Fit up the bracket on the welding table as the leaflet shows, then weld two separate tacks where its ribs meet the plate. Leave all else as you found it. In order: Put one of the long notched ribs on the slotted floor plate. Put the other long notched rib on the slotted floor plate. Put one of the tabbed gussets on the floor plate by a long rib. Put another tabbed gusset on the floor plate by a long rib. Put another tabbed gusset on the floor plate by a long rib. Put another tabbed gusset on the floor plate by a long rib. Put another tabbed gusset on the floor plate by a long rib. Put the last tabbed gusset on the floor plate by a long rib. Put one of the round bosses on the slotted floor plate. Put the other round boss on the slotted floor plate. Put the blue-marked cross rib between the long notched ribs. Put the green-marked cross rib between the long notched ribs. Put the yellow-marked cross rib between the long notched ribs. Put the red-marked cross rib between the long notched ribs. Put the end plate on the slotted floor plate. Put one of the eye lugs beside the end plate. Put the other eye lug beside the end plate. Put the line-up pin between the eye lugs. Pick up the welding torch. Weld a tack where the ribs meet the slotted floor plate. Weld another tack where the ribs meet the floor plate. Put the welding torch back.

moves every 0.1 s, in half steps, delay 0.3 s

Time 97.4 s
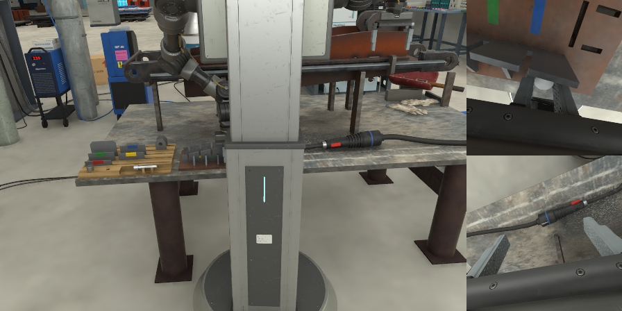C525 R641555593500600500400500507110e676476545 L489663589500600500600500506026e439558606

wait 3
L500500500500500500515
L500500500500500500512
hold
hold
L500494500
L500478500
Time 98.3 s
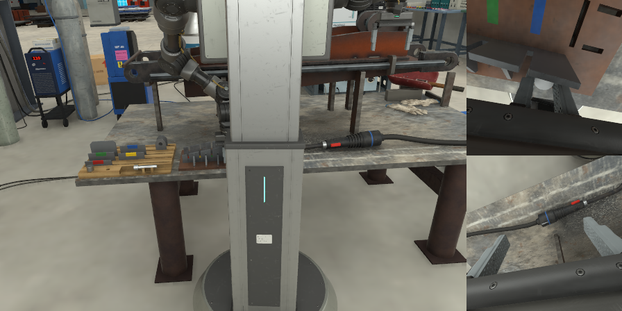C525 R641555593500600500400500507110e676476545 L489663589500600500600500506032e439558606

L497460500500498500500
L492446500
L479444499500494500500
L452464494500484500500
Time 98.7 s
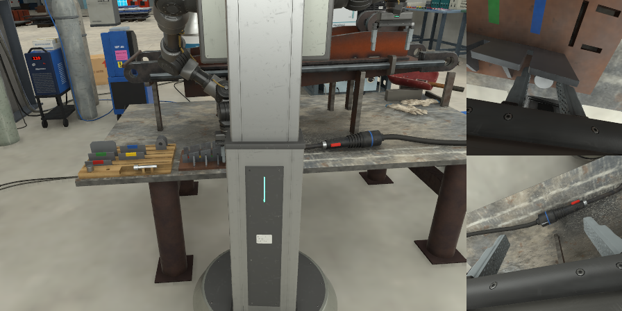C525 R641555593500600500400500507110e676476545 L489662589500600500600500506038e439557606

L421484492499474501500
L395498489499468501500
L378500486500462500500e375474455
L370500486500460500500e370466444
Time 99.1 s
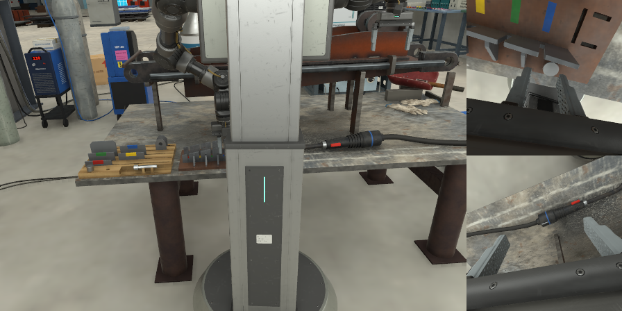C525 R641555593500600500400500507110e676476545 L485651588500600500599500512038e432552608

L370500486500458500500e374460434
L373500486500458500500e383458425
L371500485500460500500e392454421
L373500486500460500500e404452421
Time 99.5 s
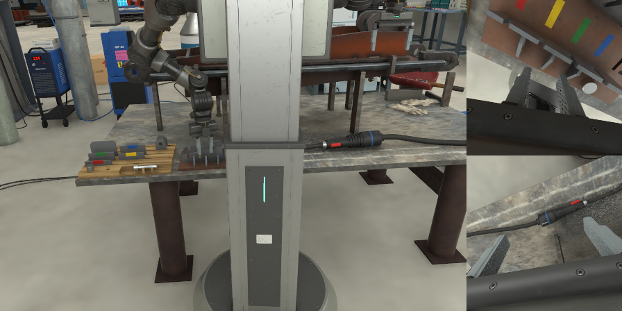C525 R641554593500600500400500507110e676476545 L461650586500600500593500536038e409548600

L373500486500460500500e415450421
L373500486501460499500e428450422
L368500487500458500500
L373500486500460500500
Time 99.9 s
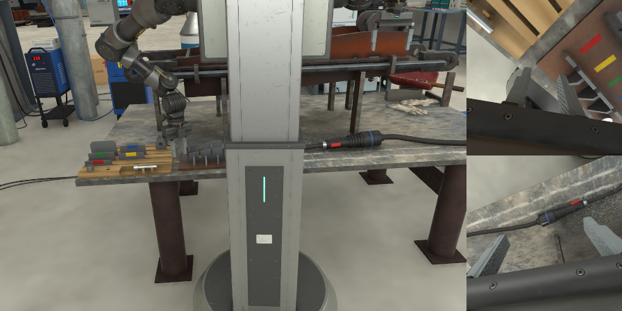C525 R641555593500600500400500507110e676476545 L435651583500600499579501562038e387539584

L373500486500460500500
L373500486501460501500
L371498487501458501500
L371498487500458500500
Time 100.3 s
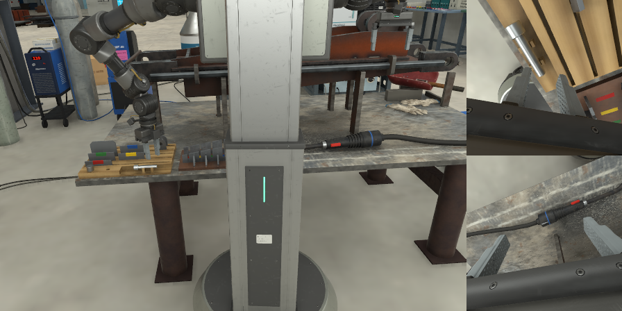C525 R641554593500600500400500507110e676476545 L408651581500600499557501582038e374529569

L373500486500460500500
L374500487501460501500
L378500486500462500500
L387502486500464500500
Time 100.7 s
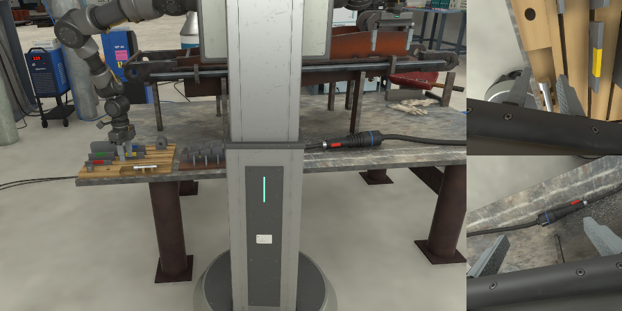C525 R641554593500600500400500507110e676476545 L385651578500600500534500594038e368523559

L407506492501470501500e504514507
L438512494501480501500e507520513
L462514499500488500500e508520508
L484510496
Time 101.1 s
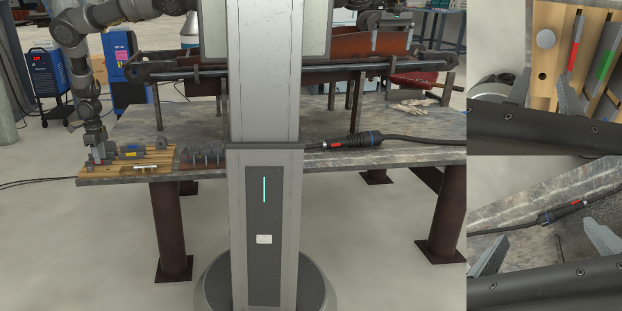C525 R641554593500600500400500507110e676476545 L357651575501600500504500600038e367522555

hold
hold
L501506501500500503500
L501514501
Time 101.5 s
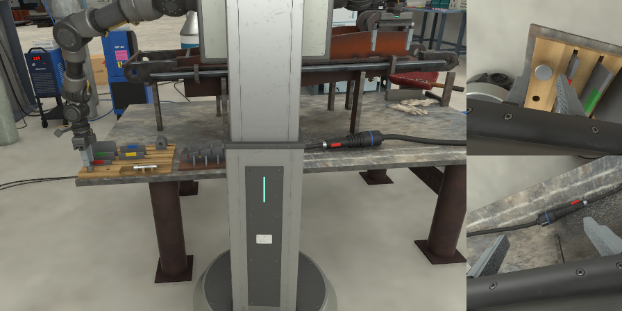C525 R641555593500600500400500507110e676476545 L347653575501600500493500600038e368526557

L503522500
L503524500
L500522500
L500516500500500500462
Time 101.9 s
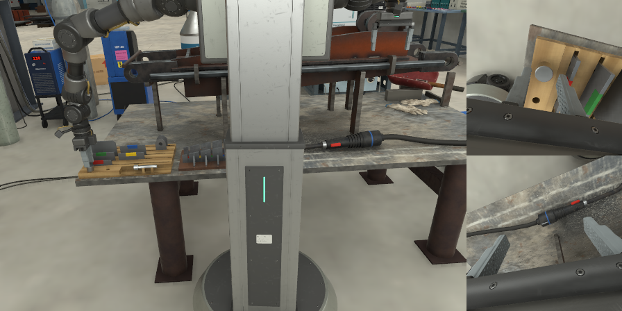C525 R641554593500600500400500507110e676476545 L348654575500600500493500600038e369527558

L500510500
L500504500
hold
hold
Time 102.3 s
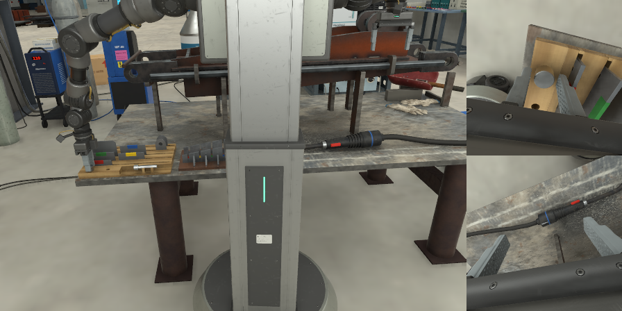C525 R641554593500600500400500507110e676476545 L348659575500600500493500600038e371531559

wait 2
L500484500
L501462501
L508430503500498500500
L521410507500492500500
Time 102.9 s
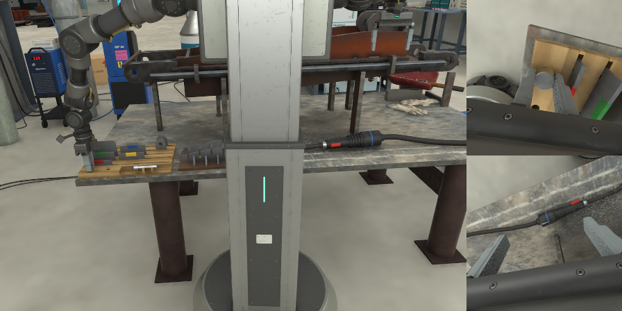C525 R641555593500600500400500507110e676476545 L348659575500600500493500600026e371532559

L551420517500484500500
L581448530500474500500
L605476539499466499500
L616492545499462499500
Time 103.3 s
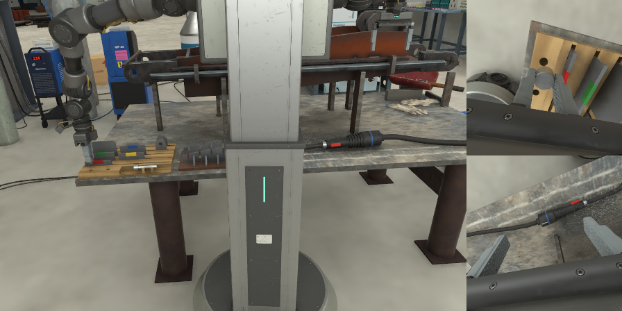C525 R641554593500600500400500507110e676476545 L350647575499600500491500600026e366519554

L620500547500462500500
L623500547501460499500e517524548
L622500545501460499500
L625500548500460500500
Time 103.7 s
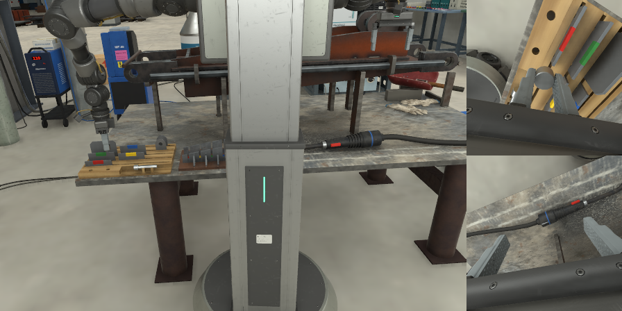C525 R641554593500600500400500507110e676476545 L369640582499600500470500595026e365515554

L622500545499460499500
L625500545499460499500
L625500545500460500500
L623500547500460500500e558544581
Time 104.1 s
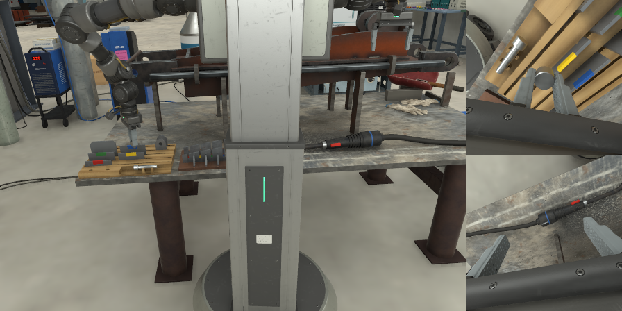C525 R641554593500600500400500507110e676476545 L394640592499600500444499583026e369521564

L623500547500460500500e567542583
L622500545500460500500e574540582
L625500545500460500500
L622500545500460500500
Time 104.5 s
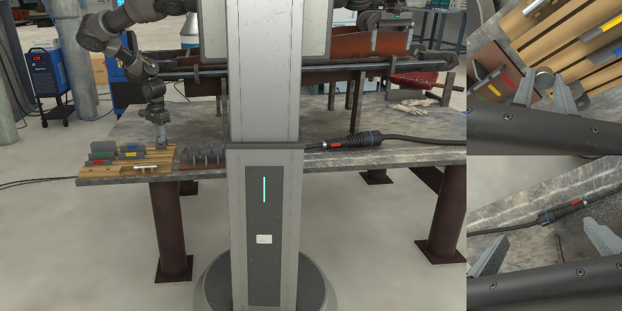C525 R641554593500600500400500507110e676476545 L417640600499600500425500566026e379530579

L622500545500460500500
L622500545500458500500
L622502545500460500500e609528561
L620508544500460500500
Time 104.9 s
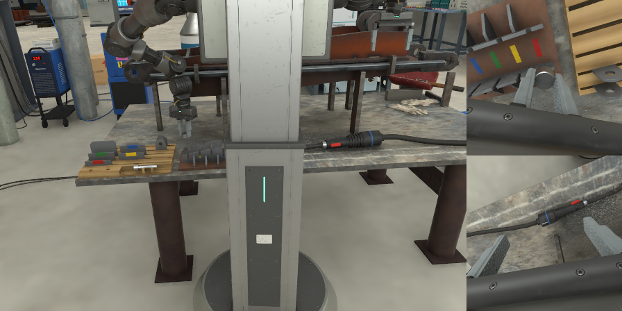C525 R641554593500600500400500507110e676476545 L445640610500600500408500540026e395538595

L613532542500464500500
L596558534500468500500
L568572525501478499500
L542576517503486500500
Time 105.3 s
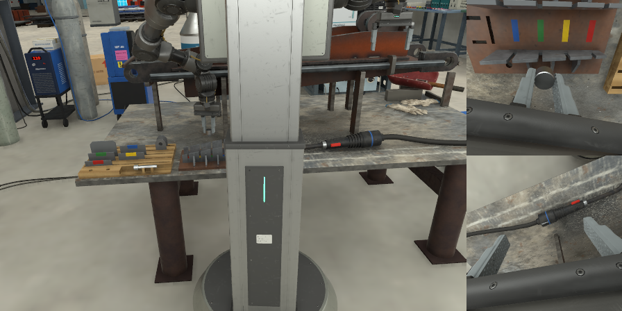C525 R641554593500600500400500507110e676476545 L467640618500600499401500516026e417545607

L517560508503494500500
L504540501
L497518500
L497506500500500500500
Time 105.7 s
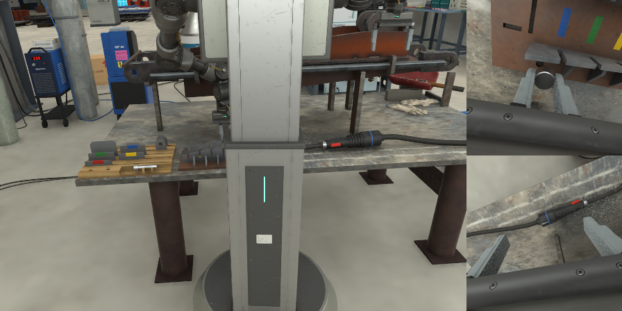C525 R641555593500600500400500507110e676476545 L486654625500600499400500495026e436554608

hold
hold
hold
hold
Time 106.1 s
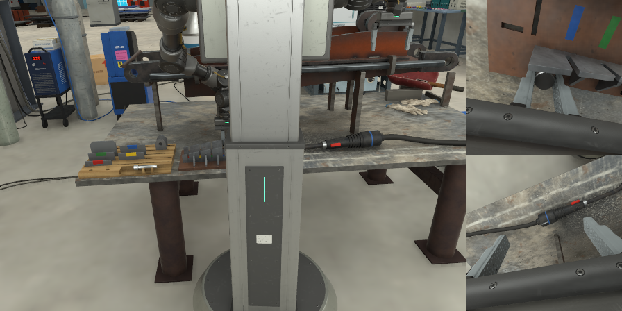C525 R641554593500600500400500507110e676476545 L487659625500600499400500494026e438557606

L501504499
L501506499
L501510499e504500501
L500510500e504500501
L500510500e504502499
L500510500e503504497
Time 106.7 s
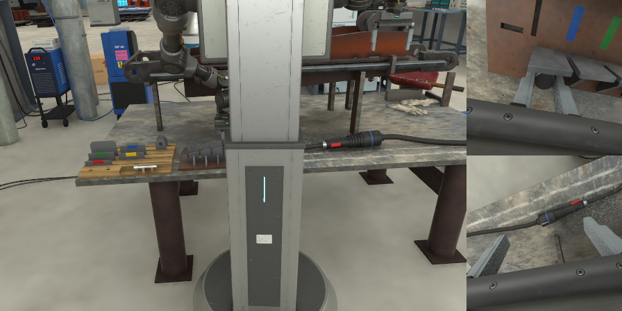C525 R641555593500600500400500507110e676476545 L487660625500600499400500494026e439557606

L500510500e506504497
L500508500e503502497
Le501500499
hold
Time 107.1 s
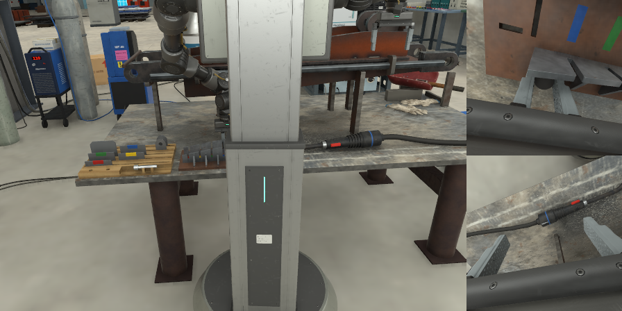C525 R641555593500600500400500507110e676476545 L487662625500600499400500494026e440558606

hold
L499502499500500500514
L499502499500500500512
hold
hold
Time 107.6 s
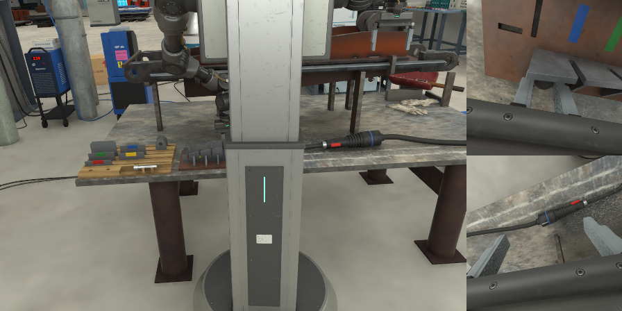C525 R641555593500600500400500507110e676476545 L487663625500600499400500494026e440558606

L500498500
L500484500
L497464500
L490434499500504500500
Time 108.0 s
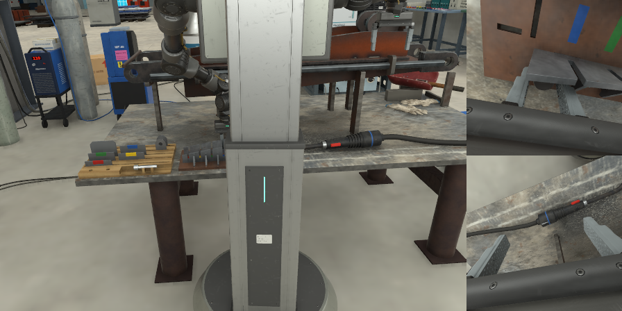C525 R641555593500600500400500507110e676476545 L487663625500600499400500494038e440558606

L479414496500510500500
L449420494500522500500e429448514
L419444487500534500484e414450502
L392468483500544500500e400456485
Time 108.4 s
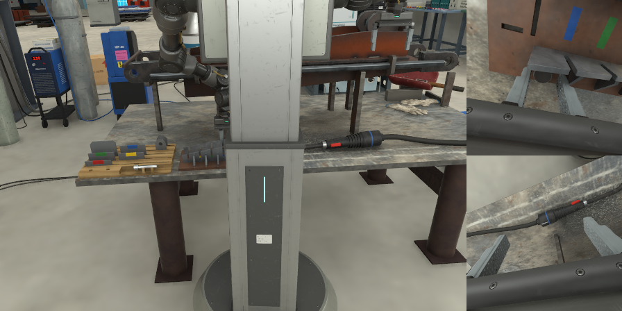C525 R641555593500600500400500507110e676476545 L486658625500600499400500494038e436555607

L378488480499552499500e398462469
L373498480497554500500e401464461
L374500479499554501500e407464455
L374500479500554500500e411464451
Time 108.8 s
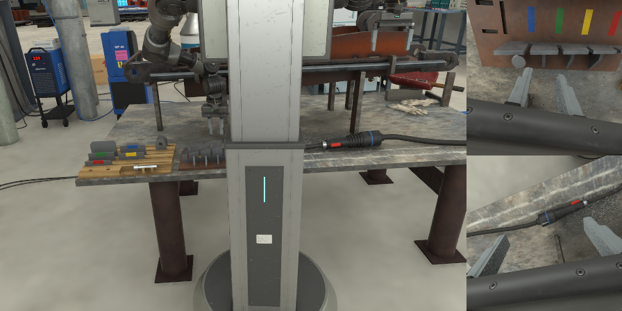C525 R641555593500600500400500507110e676476545 L471643623500600500401500517027e419546607

L373500480500556500500e415460449
L373500480500556500500e424462446
L374500479500556500500e431460445
L371500479500556500500e438464444
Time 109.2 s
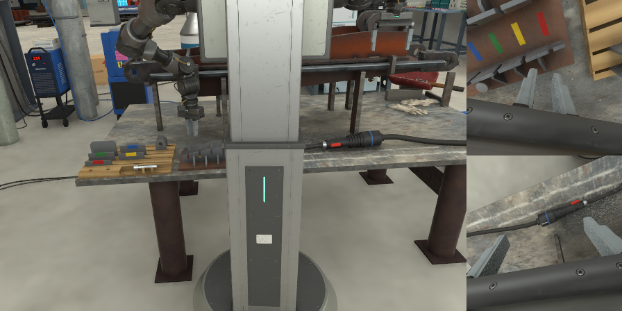C525 R641555593500600500400500507110e676476545 L445643619500600500415500553022e399538599

L373500480500556500500e446462449
L373500480500556500500
L377500482500554500500
L385504482500550500500
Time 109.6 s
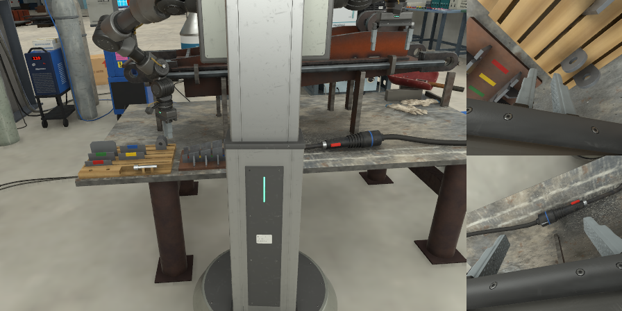C525 R641554593500600500400500507110e676476545 L419643615500600500442500582022e385530588

L400510482500544500500
L426516489500532500500
L455516494501520501500
L480510497
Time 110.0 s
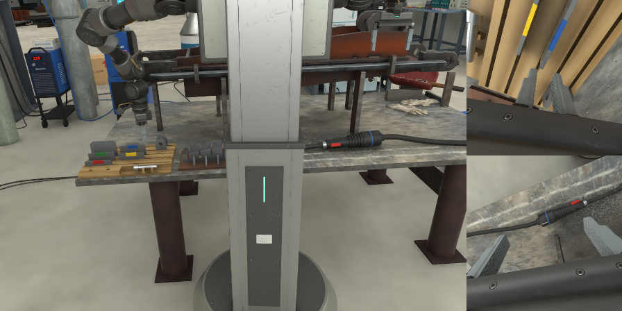C525 R641554593500600500400500507110e676476545 L394644611500600499477501597022e377524578

hold
L500500500500500500500
hold
hold
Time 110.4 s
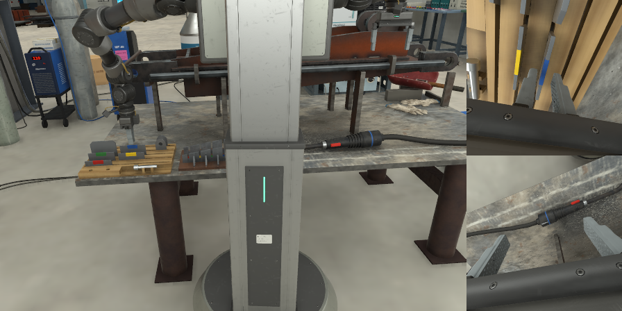C525 R641554593500600500400500507110e676476545 L383646609500600500493500600022e375525576

L503512500
L503524500501500499500
L503536500
L500538500
L501534501
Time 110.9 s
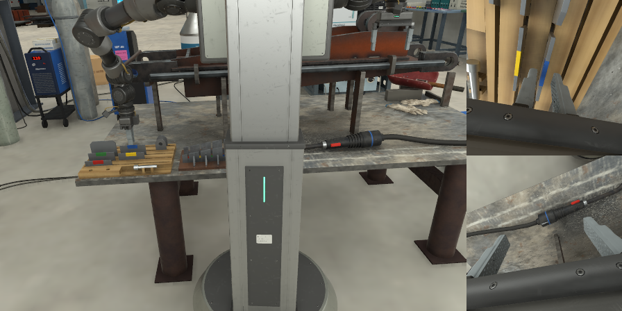C525 R641554593500600500400500507110e676476545 L383647609500600500493500600022e376525576

L500526500500500500478
L500514500
L500506500
L500502500
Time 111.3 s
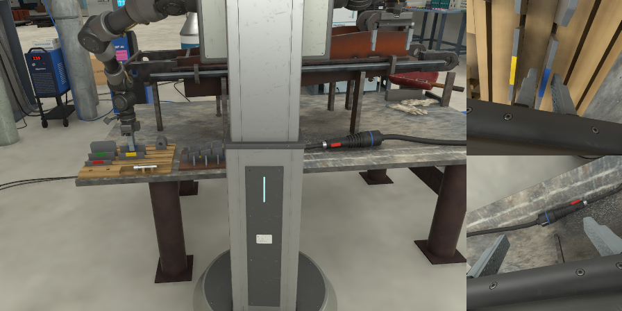C525 R641554593500600500400500507110e676476545 L383655609500600500493500600022e379531578

hold
hold
hold
hold
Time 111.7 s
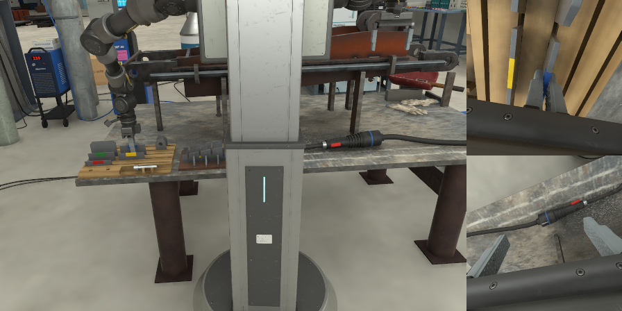C525 R641554593500600500400500507110e676476545 L383657609501600500493500600006e380533579

L500484500
L500464500e484468496
L507430501500504500500
L520404500500510500500
L547394499500520500500
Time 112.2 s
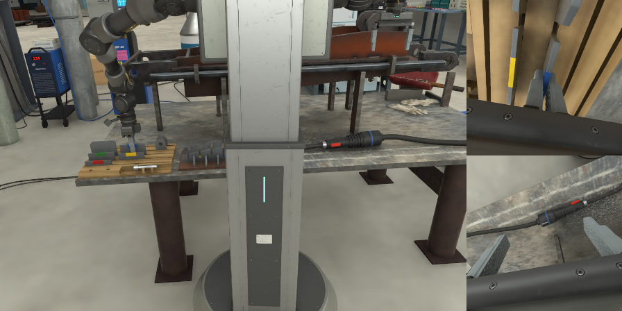C525 R641555593500600500400500507110e676476545 L383655609500600500493500600006e379532578

L574408497500532500500
L600440498499546499500
L615470498499552499500e520496540
L624488497499556499500e533506558
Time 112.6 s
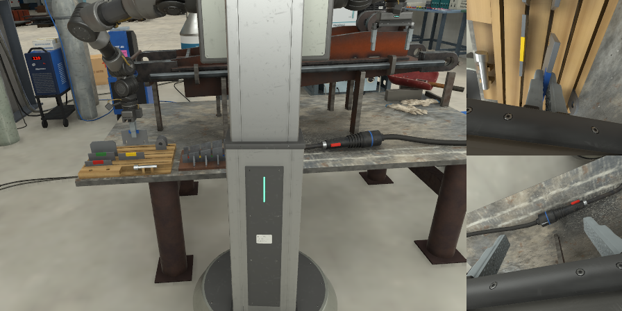C525 R641554593500600500400500507110e676476545 L389637609500600501503499600006e373520574

L626494496500556500500
L626496496500558500500
L626498496500556500500
L626498496499556499500
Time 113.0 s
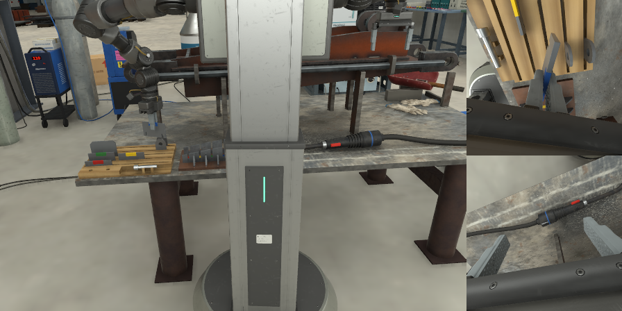C525 R641555593500600500400500507110e676476545 L413631609500600500540500592006e376517580

L624498497499556499500e584522581
L624498497499556499500
L624498497500556500500
L623496496500556500500
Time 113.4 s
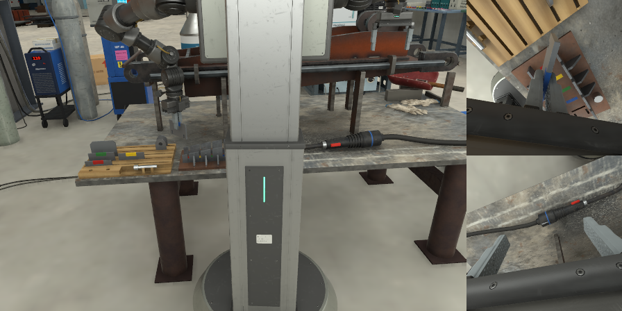C525 R641554593500600500400500507110e676476545 L439631608500600500573500569006e388523595

L623496496500556500500
L607498497500548500500e610512551
L592500498501540499500e595508538
L564508499501528499500
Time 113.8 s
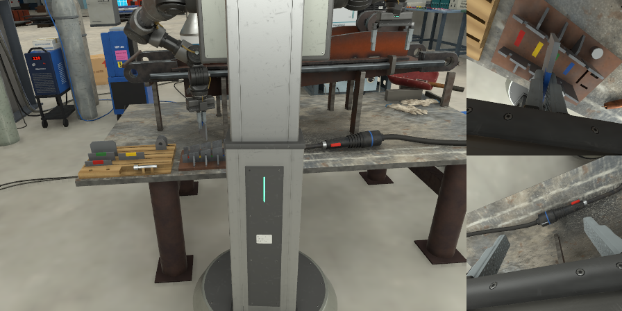C525 R641554593500600500400500507110e676476545 L464631607500600499594500534006e409528611

L538522499500518500500
L516542499
L504554499
L499546499
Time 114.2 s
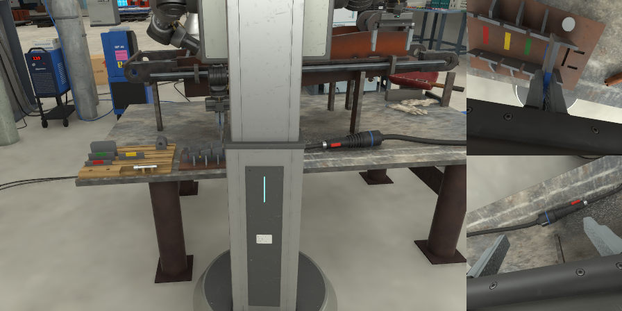C525 R641555593500600500400500507110e676476545 L481632606500600500600500509006e428531618

L499530499
L500512500501500499500
hold
hold
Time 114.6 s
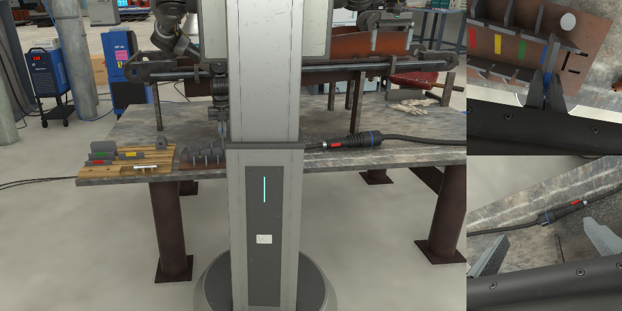C525 R641554593500600500400500507110e676476545 L482642606500600499600500507006e432538617

hold
L499500501
L499502501
L499506499
L499508499
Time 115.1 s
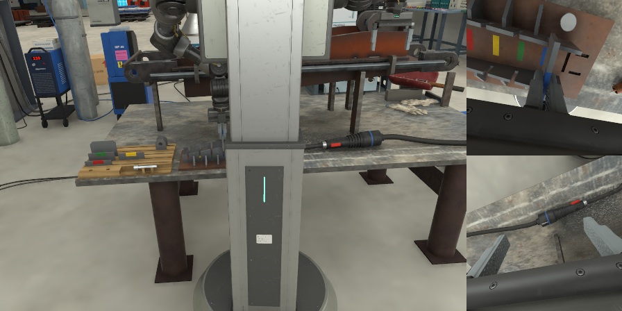C525 R641555593500600500400500507110e676476545 L482643606500600500600500507006e432539616

L500508500
L500508500
L501510499
L501510499
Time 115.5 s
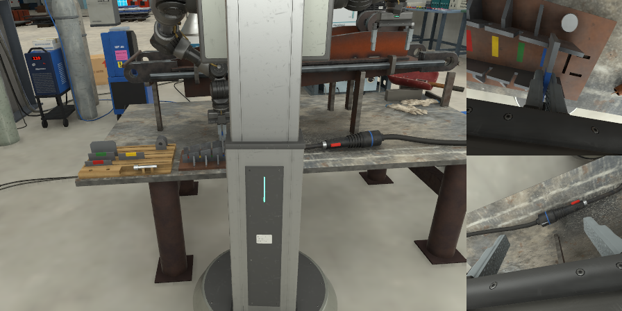C525 R641555593500600500400500507110e676476545 L482645606500600500600500507006e432540616

L500510500500502500500
L500508500
L500508500
L500508500
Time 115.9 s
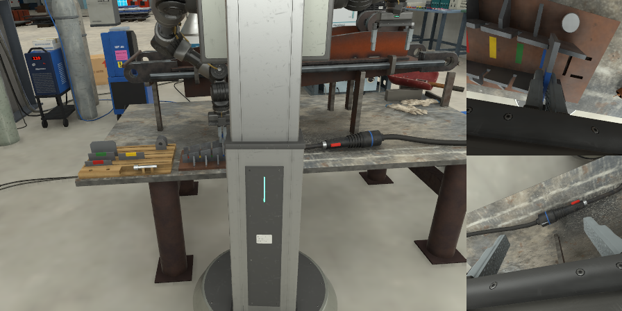C525 R641555593500600500400500507110e676476545 L482647606500600500600500507006e432541615

L500510500
L500510500
L500510500
L501508499
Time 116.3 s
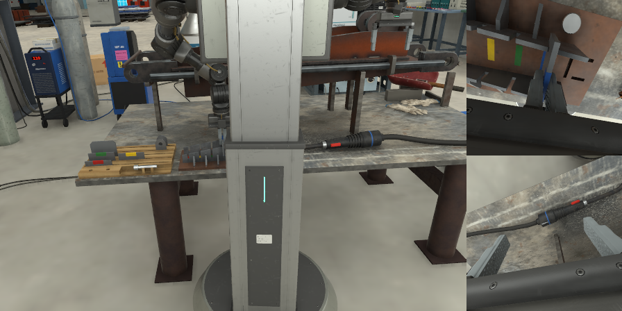C525 R641555593500600500400500507110e676476545 L482649606500600500600500506006e433543614

L501508499
L500508500
L500510500
L499510499
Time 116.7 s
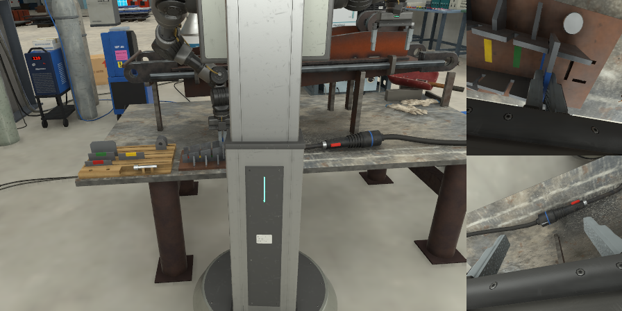C525 R641555593500600500400500507110e676476545 L482652606500600500600500506006e433544614

L499510499
L500508500
L500504500
hold
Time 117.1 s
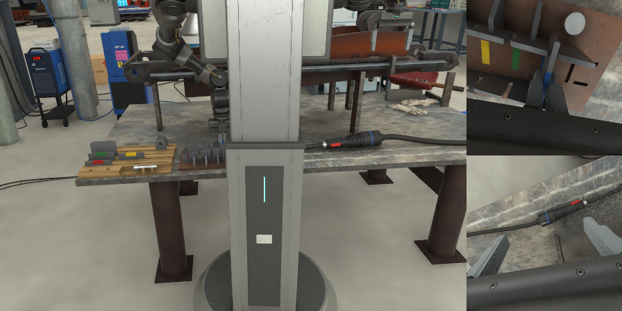C525 R641555593500600500400500507110e676476545 L482655606500600500600500506006e434546613

hold
L500500500500500500516
hold
hold
hold
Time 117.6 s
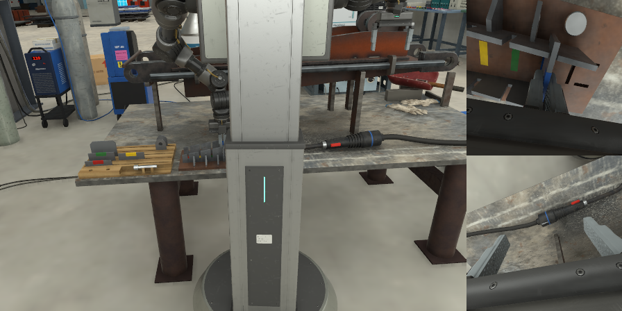C525 R641555593500600500400500507110e676476545 L482656606500600500600500506006e434547612

L499492499
L499476499e499480510
L496452501500498500500
L492428500500496500500
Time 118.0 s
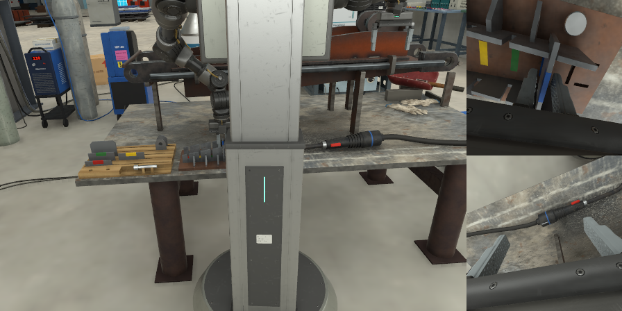C525 R641555593500600500400500507110e676476545 L482655606500600500600500506022e434547612

L473424499500490500500
L446442494499482501500
L414468493499470501500
L388488490500462500500
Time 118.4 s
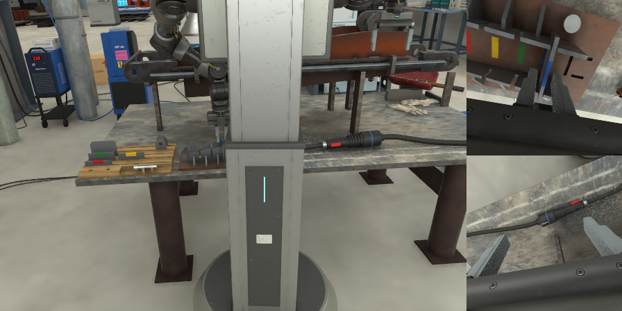C525 R641555593500600500400500507110e676476545 L481644606500600500600500508022e431540615

L373498489500456500500e381476444
L368500487500456500500e384472435
L370500489500454500500e390472427
L370500489500454500500e397472420
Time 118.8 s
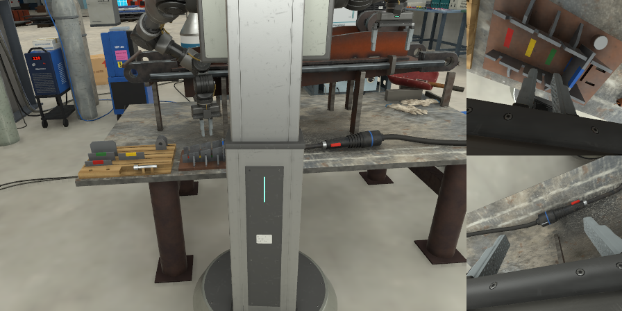C525 R641555593500600500400500507110e676476545 L462638605500600500595500530022e415534611

L370500489500454500500e408470417
L371500487500456500500e421468418
L370500489500456500500e431468419
L371500490500456500500e441468424
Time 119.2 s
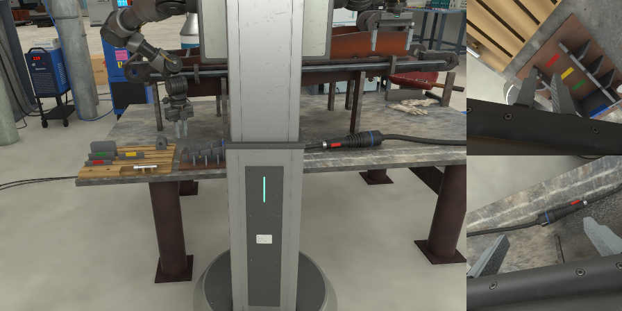C525 R641555593500600500400500507110e676476545 L436638603500600500581500559022e392528597

L374500490500456500500e452472429
L371500490500454500500e459474434
L373500489501456501500e467478442
L371500487501456501500e474484449
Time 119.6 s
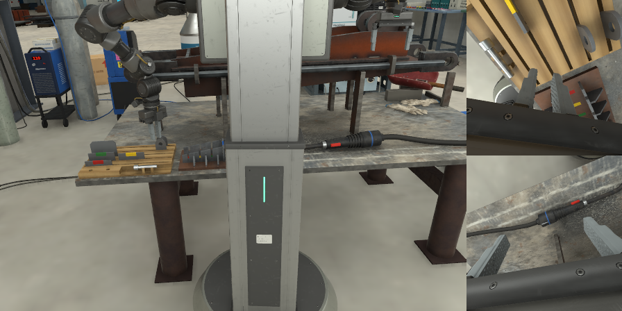C525 R641554593500600500400500507110e676476545 L409638601500600500558500581022e377522580

L371502487500456500500e482486459
L373506489500456500500e490494476
L378520492500458500500
L390540492501462501500
